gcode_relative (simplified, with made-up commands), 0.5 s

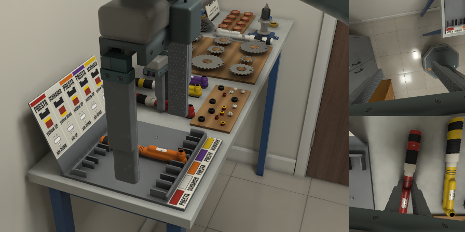R 642 -166 872, 0 0 -100, -13 -99 0, 22. L 360 500 1252, 0 0 -100, 0 -100 0, 128. Base. Camera 179 886 1542, 32 -79 -53, -92 -38 1

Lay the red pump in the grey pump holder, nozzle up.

T1 G91 G1 X-20.9 Y23.8 Z60.0 A0.0 B0.1 C2.0 S0.0
